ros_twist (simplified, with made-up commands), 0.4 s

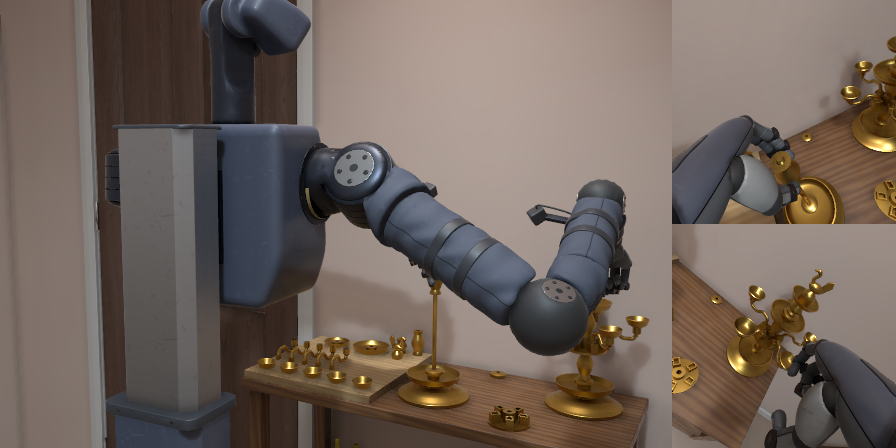R 380 -520 244, 0 0 -100, 100 0 0, 27, tips 16 18 106, 16 77 107, 6 43 74, -10 40 66, -21 39 60. L 474 -201 253, -2 -34 -94, -99 11 -1, 24, tips 15 -26 124, 24 -65 125, 6 -65 125, -10 -43 56, -22 -42 51. Base. Camera -876 -654 529, 89 45 -12, 45 -89 0

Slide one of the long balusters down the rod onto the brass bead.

right_twist: {linear: {x: 0.000, y: 0.000, z: 0.000}, angular: {x: 0.00, y: 0.00, z: 0.00}}
right_gripper: {position: 0.027}
right_thumb: {thumb_x: 0.000, thumb_y: 0.000, thumb_z: 0.000}
right_index: {index_x: 0.000, index_y: 0.000, index_z: 0.000}
right_middle: {middle_x: 0.000, middle_y: 0.000, middle_z: 0.000}
right_ring: {ring_x: 0.000, ring_y: 0.000, ring_z: 0.000}
right_little: {little_x: 0.000, little_y: 0.000, little_z: 0.000}
left_twist: {linear: {x: 0.000, y: 0.000, z: -0.221}, angular: {x: 0.00, y: 0.00, z: 0.00}}
left_gripper: {position: 0.009}
left_thumb: {thumb_x: 0.000, thumb_y: 0.000, thumb_z: 0.000}
left_index: {index_x: 0.000, index_y: 0.000, index_z: 0.000}
left_middle: {middle_x: 0.000, middle_y: 0.000, middle_z: 0.000}
left_ring: {ring_x: 0.000, ring_y: 0.000, ring_z: 0.000}
left_little: {little_x: 0.000, little_y: 0.000, little_z: 0.000}
cmd_vel: {linear: {x: 0.000, y: 0.000}, angular: {z: 0.000}}
